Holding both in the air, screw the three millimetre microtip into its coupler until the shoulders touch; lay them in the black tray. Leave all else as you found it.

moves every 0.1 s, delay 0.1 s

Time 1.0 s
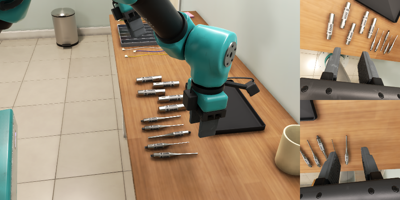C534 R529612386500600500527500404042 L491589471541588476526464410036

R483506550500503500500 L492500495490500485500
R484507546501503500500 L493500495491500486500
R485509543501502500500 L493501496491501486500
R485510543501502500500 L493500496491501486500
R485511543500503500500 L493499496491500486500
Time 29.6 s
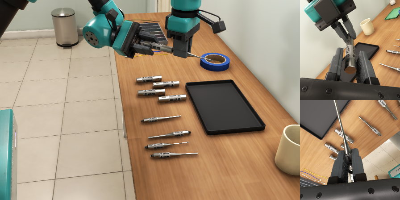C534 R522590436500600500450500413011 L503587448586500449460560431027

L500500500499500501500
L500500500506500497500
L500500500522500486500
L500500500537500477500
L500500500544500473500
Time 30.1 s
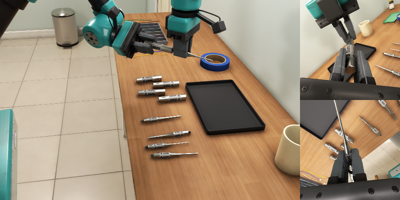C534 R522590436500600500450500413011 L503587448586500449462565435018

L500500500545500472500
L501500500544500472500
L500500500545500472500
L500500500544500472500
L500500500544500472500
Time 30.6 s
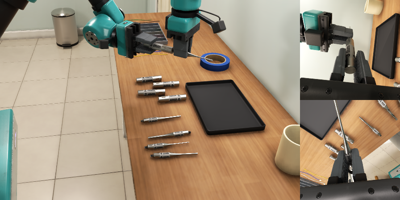C534 R522590436500600500450500413011 L503587448586500449506599510018

L500500500545500472500
L500499500545500472500
L500500500544500472500
L500500500544500472500
L500500500545500471500
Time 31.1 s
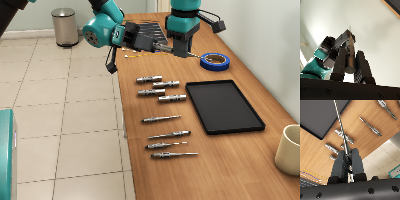C534 R522590436500600500450500414011 L503587448586501450545545577018

L500500500544501472500
L501500500544501472500
L500500500545501472500
L500500500544500472500
L500500500544500472500
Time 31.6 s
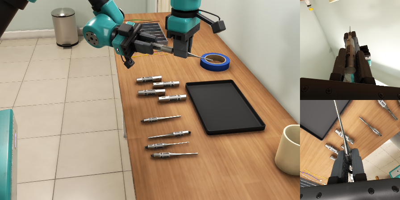C534 R522590436500600500449500414011 L503587448586501450544450574018

L501500500544501472500
L500500501544501472500
L500500500545500472500
L500500500545500472500
L501500500545500472500
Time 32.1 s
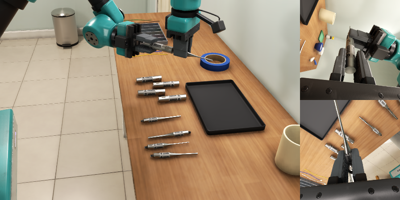C534 R522590436500600500449500414011 L503587448586500450503400505018

L501500501544501473500
L501500500544500473500
L500500500545500472500
L500500500544500473500
L500499500530500481500
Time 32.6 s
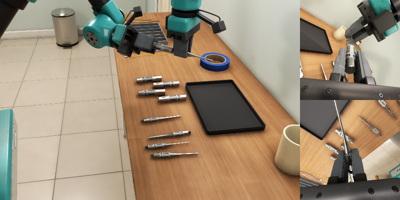C534 R522590436500600500449500414011 L503587448586500450460440431018

hold
L500500500502500498500
hold
hold
L500499500499501501510
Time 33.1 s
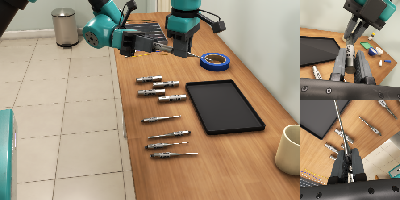C534 R522590436500600500450500414011 L503587448586500450452469418018

L500499501495501503509
L500500500480500512500
L500501500464500522500
L500500500457500526500
L500500500456500527500
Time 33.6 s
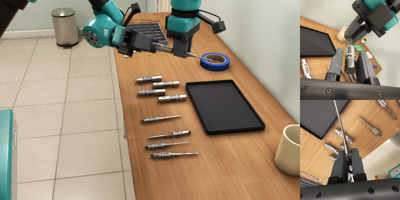C534 R522590436500600500450500413011 L503587448586500449460438432027

L500500500455500528500
L500500500455500528500
L500500500455500528500
L500500500455500528500
L500500500456500527500
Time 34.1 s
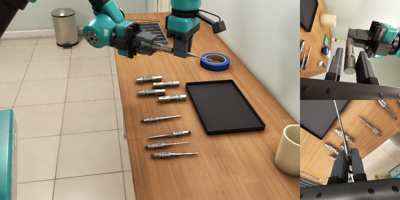C534 R522590436500600500450500413011 L503587448586500449504400507027

L500500500456500527500
L500500500455500528500
L500500500456500527500
L500500500456500527500
L500500500456500528500
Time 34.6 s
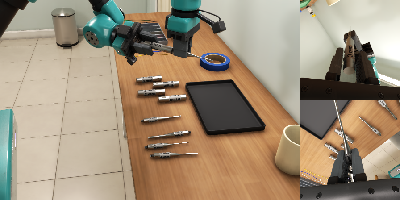C534 R522590436500600500450500413011 L503587448586500449545452575027

L500500500455500528500
L500500500455499528500
L500500500455500528500
L500500500455500527500
L500500500456500527500
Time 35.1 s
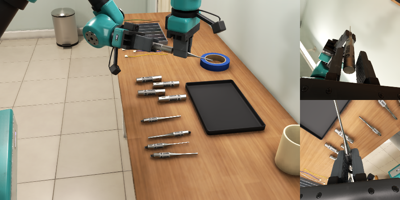C534 R522590436500600500450500413011 L503587448586500449545547576027

L500500500456500528500
L500500500456500527500
L500500500456500527500
L500500500456500528500
L500500500455500528500
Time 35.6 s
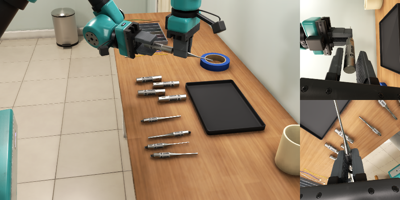C534 R522590436500600500450500413011 L503587448586500449505599509027

L500500500455500528500
L500500500455500528500
L500500500456500527495
L500500500468500519500
L500500500485500509486
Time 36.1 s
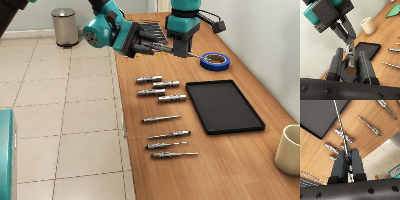C534 R522590436500600500450500413011 L503587448586500449461564434023

hold
L501500500502500499500
L501500500515500491500
L500500500532500481500
L500500500542500474500
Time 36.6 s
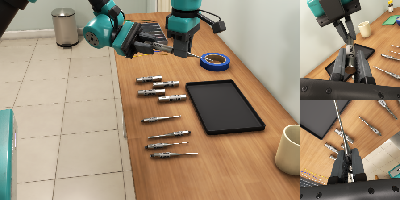C534 R522590436500600500450500414011 L503587448586500449459560431018

L500500500545500472500
L501500500545499472500
R500499500500500500500 L500500500544499472500
L500500500544500472500
L500500500545500472500
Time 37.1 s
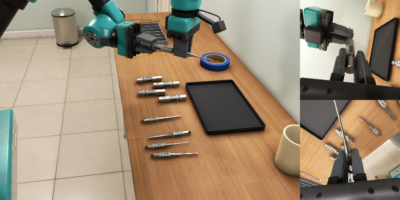C534 R522590436500600500450500413011 L503587448586500449502600503018

L500500500544500473500
L500500500544500473500
L500500500544500472500
L500500500545500471500
L500500500544500472500
